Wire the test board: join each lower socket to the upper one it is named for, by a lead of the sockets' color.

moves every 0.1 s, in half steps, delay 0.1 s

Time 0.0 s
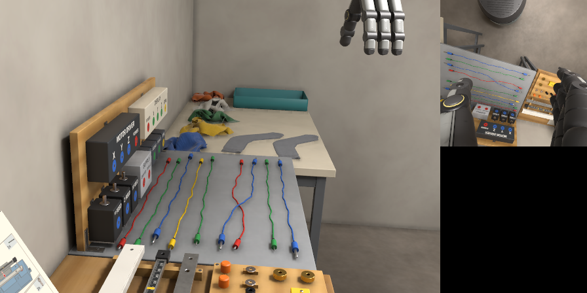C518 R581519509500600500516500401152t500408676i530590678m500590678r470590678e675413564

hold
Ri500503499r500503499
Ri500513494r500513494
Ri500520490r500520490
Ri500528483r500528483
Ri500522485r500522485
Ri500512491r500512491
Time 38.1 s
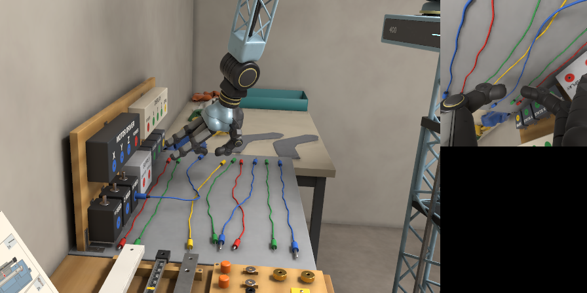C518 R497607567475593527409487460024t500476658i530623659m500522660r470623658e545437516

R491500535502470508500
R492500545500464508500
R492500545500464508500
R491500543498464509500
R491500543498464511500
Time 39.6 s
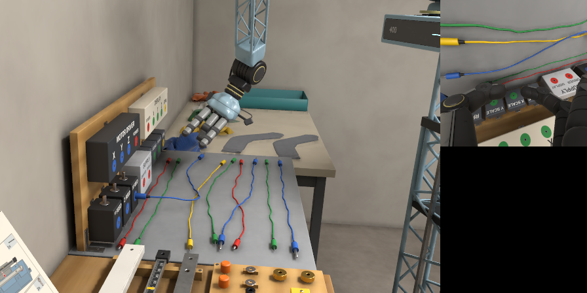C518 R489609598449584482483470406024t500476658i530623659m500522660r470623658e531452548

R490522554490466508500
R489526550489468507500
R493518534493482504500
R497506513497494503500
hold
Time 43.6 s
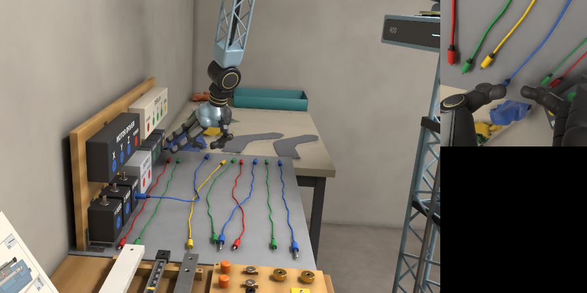C518 R493619620484595528405493469024t500476658i530623659m500522660r470623658e531447565

R502496510496534491500
R502496510496532491500
R501498506496522493500
hold
R500500500
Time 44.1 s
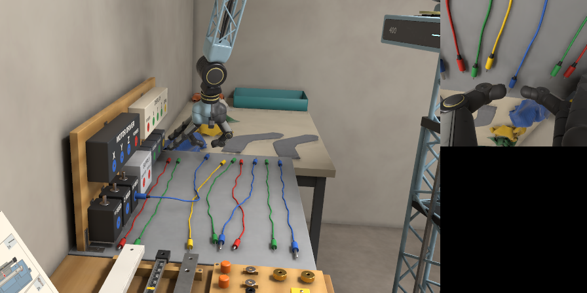C518 R494618622498596528400500495024t500476658i530623659m500522660r470623658e532445578

hold
hold
hold
hold
hold
R500500502
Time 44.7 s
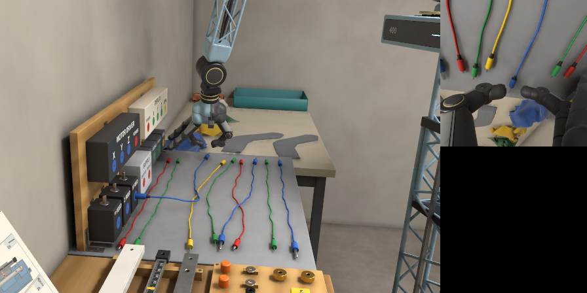C518 R494618622498596528400500495024t500476658i530623659m500522660r470623658e532445579

hold
hold
hold
R498516511500512500500
R495532524500526500500
R494540530500532500500
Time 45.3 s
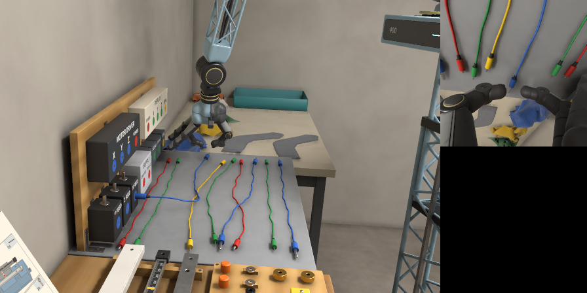C518 R494619623499596528400499498024t500476658i530623659m500522660r470623658e532447579

R494538528500530500500
R497536521500522500500
R497536515500514502500
R498532509
R500526502
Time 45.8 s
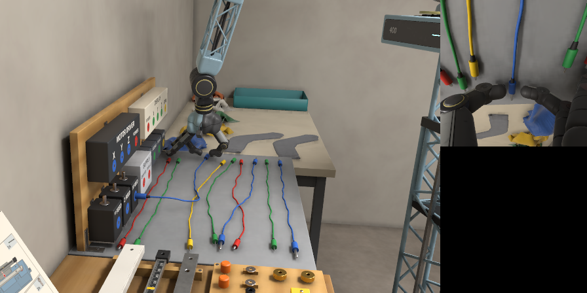C518 R493630629505596527402500521024t500476658i530623659m500522660r470623658e530459585

R502514498i500502498
Ri500504496
Rt500499501i500502499
hold
Rt500500501i500499501m500499500r500501499
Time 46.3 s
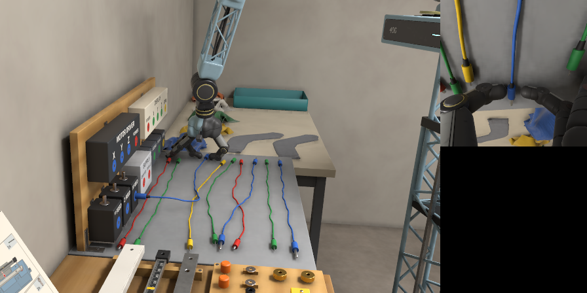C518 R493632630504596527402498522023t500476657i530626656m500522660r470623658e529461585

Rt500504501m500496501
R500506498
Rm500496501
R502506500t500503501m500496501
Rm500495501
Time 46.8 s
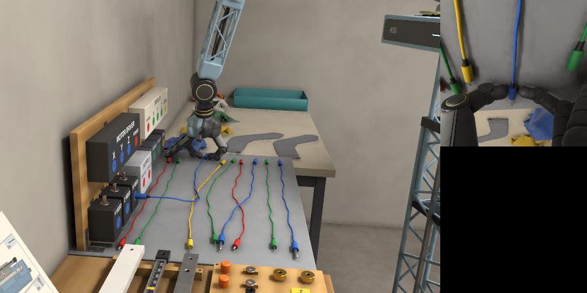C518 R492632630504596527402498522016t500479657i530626656m500518660r470623659e529461585

Rt500503501
Rt500500501m500499500
Rt500506496i500497503m500487493r500500499
Rt500515491i500493506m500474483r500497502
Rt500521486i500490508m500466474r500494505
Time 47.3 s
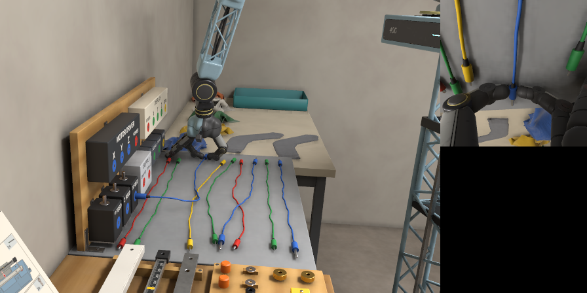C518 R492633630504596527402498521010t500482657i530626656m500514659r470622660e529461585

Ri500491508m500468475r500494505
Rt500522486i500493506m500466474r500495504
Ri500493506r500495503
Ri500490509r500496503
Ri500488510
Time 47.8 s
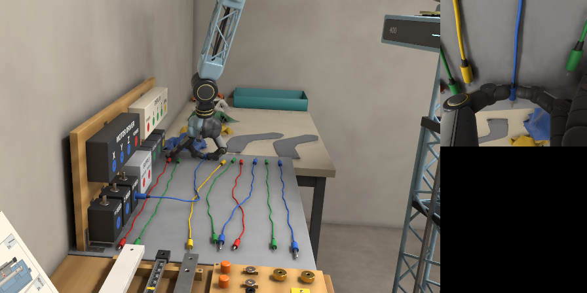C518 R492633630503596527402497521006t500483656i530623658m500513659r470611668e529461585

Ri500489509r500496502
Ri500490508r500498501
R506502499i500489508
R505488497
R503472493i500487510
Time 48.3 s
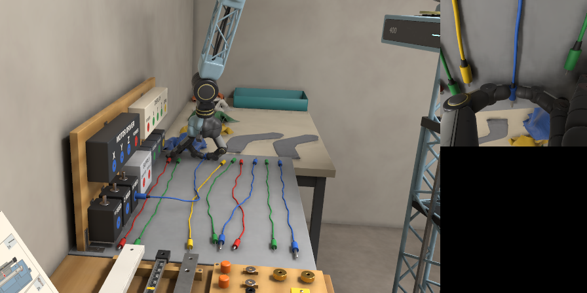C518 R492632630502596527402496521006t500483656i530620661m500513659r470603673e529460584

R500464492
R500462492
R501474496t500519488m500469478r500504497
Rt500516491i500497502m500474482r500501499
Rt500513493i500496502m500478486r500501500
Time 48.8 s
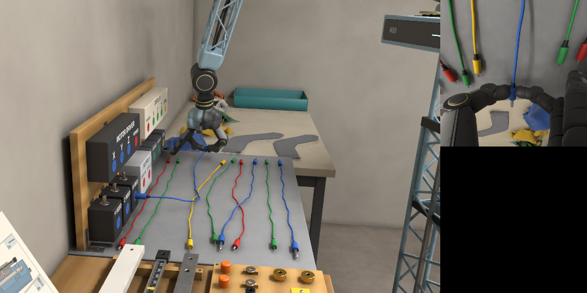C518 R492624628504596527402498521006t500483656i530607671m500513659r470602674e531453583

R500500500500500498500t500510495i500498501m500483490r500503498
Ri500501499r500506496
Ri500499500
Rr500500499
R500496498r500497501
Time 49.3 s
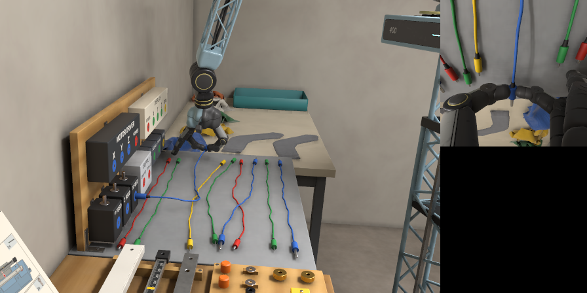C518 R492624628505596527402499521007t500483657i530604673m500512660r470605672e531453584

R503472485501492504500i500497501r500496502
R505444466501482506500i500497501r500494503
R505428441500472508500i500496502
R503432421500468508500i500496502
R498450408500468508500t500512494i500496502m500481489r500497501
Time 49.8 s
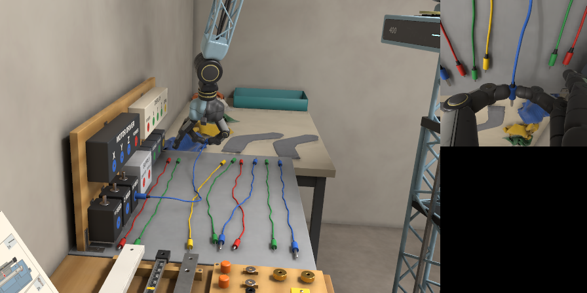C518 R493614621498596527401495509007t500483657i530599675m500512660r470598675e533442577

R493470397499468506500t500514492m500478486
R492482391497468507500i500498501r500497501
R492484391497468507500t500510494i500497501m500483490r500497501
R492484391497470505500t500513493i500498500m500480487r500498501
R489484390497470505500i500498500
